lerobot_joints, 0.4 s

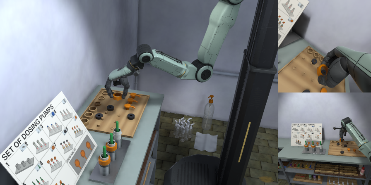R joints -30 8 110 -20 -86 29, 561 220 140, 1 0 -100, 100 -6 1, 39, tips 20 26 149, 30 83 150, 8 83 150, -14 52 67. Torso joints 742. Camera 267 1446 883, 13 -86 -50, -98 -17 4
{"j1.pos": -30.4, "j2.pos": 8.1, "j3.pos": 110.4, "j4.pos": -19.9, "j5.pos": -86.4, "j6.pos": 29.3, "grip.pos": 33, "thumb_x.pos": 19.6, "thumb_y.pos": 25.5, "thumb_z.pos": 148.6, "index_x.pos": 30.5, "index_y.pos": 83.0, "index_z.pos": 149.8, "middle_x.pos": 8.0, "middle_y.pos": 83.4, "middle_z.pos": 149.8, "ring_x.pos": -13.5, "ring_y.pos": 52.2, "ring_z.pos": 67.2, "t1.pos": 742.3}

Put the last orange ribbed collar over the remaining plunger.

{"j1.pos": -42.2, "j2.pos": 14.8, "j3.pos": 106.5, "j4.pos": -25.4, "j5.pos": -93.1, "j6.pos": 37.6, "grip.pos": 20, "thumb_x.pos": 20.7, "thumb_y.pos": 41.4, "thumb_z.pos": 145.6, "index_x.pos": 29.6, "index_y.pos": 75.8, "index_z.pos": 148.1, "middle_x.pos": 7.8, "middle_y.pos": 76.0, "middle_z.pos": 147.7, "ring_x.pos": -13.5, "ring_y.pos": 52.3, "ring_z.pos": 67.3, "t1.pos": 742.3}
